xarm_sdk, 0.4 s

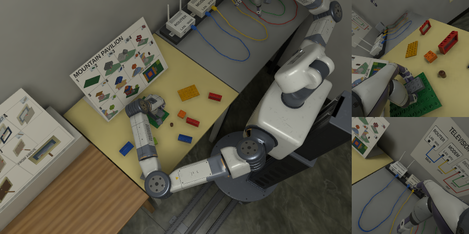R 401 -400 256, 0 0 -100, 100 0 0, 96, tips 15 -12 123, 21 106 124, 4 106 125, -13 107 122, -28 104 102. L 518 181 25, 0 0 -100, 3 100 0, 33, tips 14 -21 124, 23 -69 125, 6 -69 124, -10 -43 56, -22 -41 51. Base. Camera 148 585 1252, 21 -32 -92, -83 -56 0
right.set_servo_cartesian([401.2, -399.7, 255.5, 180.0, 0.0, 90.0])
right.set_gripper_position(850)
right.move_thumb(14.9, -12.0, 123.1)
right.move_index(21.1, 105.6, 124.2)
right.move_middle(3.9, 106.3, 125.3)
right.move_ring(-12.5, 106.7, 121.6)
right.move_little(-28.1, 104.3, 102.2)
left.set_servo_cartesian([518.2, 180.7, 25.2, -180.0, 0.2, 178.2])
left.set_gripper_position(289)
left.move_thumb(14.5, -21.2, 123.9)
left.move_index(23.5, -68.6, 125.0)
left.move_middle(6.4, -69.0, 124.0)
left.move_ring(-9.8, -43.0, 56.2)
left.move_little(-21.7, -41.3, 50.9)
base.move(0.0, 0.0, 0.0)

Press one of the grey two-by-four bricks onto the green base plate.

right.set_servo_cartesian([401.5, -399.6, 255.2, 180.0, 0.0, 90.0])
left.set_servo_cartesian([518.7, 180.5, 30.7, -179.9, 0.2, 178.2])
left.set_gripper_position(367)
left.move_thumb(15.4, -18.4, 123.9)
left.move_index(23.6, -75.1, 125.0)
left.move_middle(6.4, -74.0, 125.0)
left.move_ring(-9.8, -40.4, 62.9)
left.move_little(-21.9, -39.9, 56.2)
